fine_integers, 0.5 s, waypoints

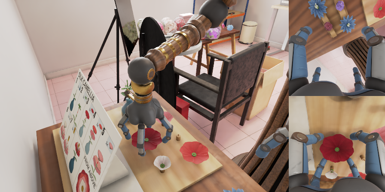R 589 -440 51, 0 0 -100, -59 81 0, 119, tips 0 -69 179, 69 0 179, 0 69 179, -70 0 179. L 582 28 260, 0 0 -100, 0 -100 0, 195, tips 0 110 179, 110 0 179, 0 -110 179, -110 0 179. Camera 939 -42 601, -55 -62 -56, -72 69 -5
58942,-44020,5105,9698,-29854,10,11926,0,-6937,17918,6909,-47,17874,18,6949,17876,-6955,-11,17898,58196,2807,26040,-31390,-4,31,19540,0,10967,17887,10982,-2,17879,-1,-10982,17880,-10983,-2,17879

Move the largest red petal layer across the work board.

58979,-44024,4904,9693,-29878,26,9132,0,-5819,17924,6600,52,17878,19,6298,17885,-6544,-12,17902,58195,2801,26034,-31402,-4,15,19540,0,10967,17887,10982,-2,17879,-1,-10982,17880,-10983,-2,17879
